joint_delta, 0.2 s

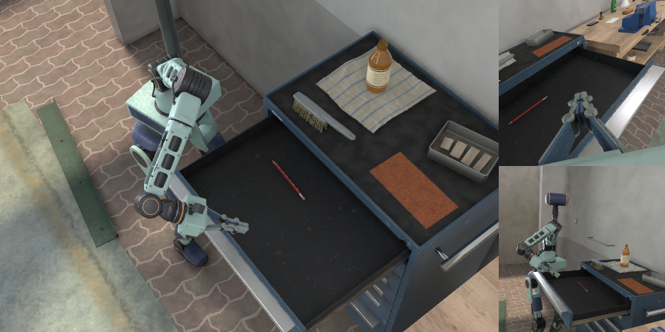R joints 21 51 -50 83 91 97 55, 571 -298 1117, 66 53 -53, 62 -78 -1, 0. Torso joints 403. Camera 1181 -871 2607, -40 42 -82, 79 61 -7

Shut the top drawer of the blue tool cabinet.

R568559517405522510526500
